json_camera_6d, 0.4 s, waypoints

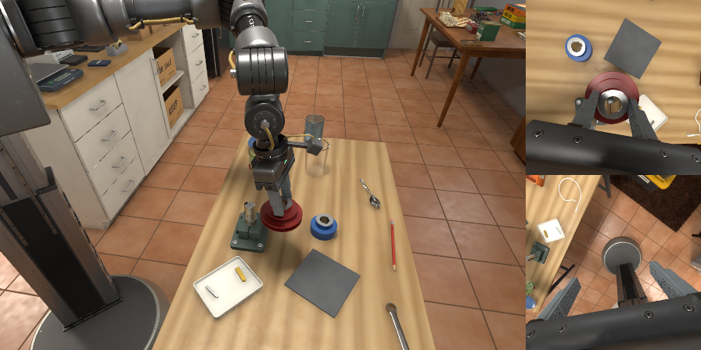R -425 -45 346, 1 78 62, -82 36 -44, 110. L 43 59 682, 20 81 55, -37 58 -73, 46. Camera 648, -1 -78 -62
{"right": {"position": [-0.425, -0.045, 0.346], "rotation": [0.575, 0.505, -0.644, -0.818, 0.364, -0.444], "gripper": 0.110}, "left": {"position": [0.043, 0.059, 0.682], "rotation": [0.908, 0.059, -0.416, -0.370, 0.581, -0.725], "gripper": 0.046}}

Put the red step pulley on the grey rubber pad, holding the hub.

{"right": {"position": [-0.426, -0.047, 0.346], "rotation": [0.575, 0.505, -0.644, -0.818, 0.365, -0.444], "gripper": 0.110}, "left": {"position": [0.118, 0.115, 0.645], "rotation": [0.879, 0.097, -0.467, -0.434, 0.566, -0.701], "gripper": 0.030}}
